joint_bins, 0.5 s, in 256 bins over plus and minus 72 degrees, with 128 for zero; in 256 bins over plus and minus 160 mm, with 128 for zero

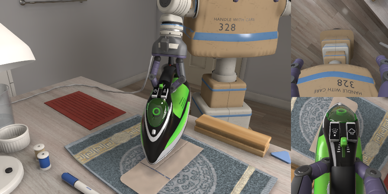R joints 115 -3 117 52 69 26 -30, 573 -416 925, 24 -10 -97, -39 -92 0, 0, tips 0 -6 143, 0 6 142. L joints 165 -19 -138 65 45 89 0, 280 -48 1154, 0 0 -100, 0 -100 0, 126, tips 0 75 146, 0 -74 147. Torso joints 405. Camera 1166 -524 1184, -91 8 -41, 9 100 0

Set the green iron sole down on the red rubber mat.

130 129 129 125 130 131 130 0 128 128 128 128 128 129 128 128 128 128 128 128 128 255 128 128 128 128 128 128 128
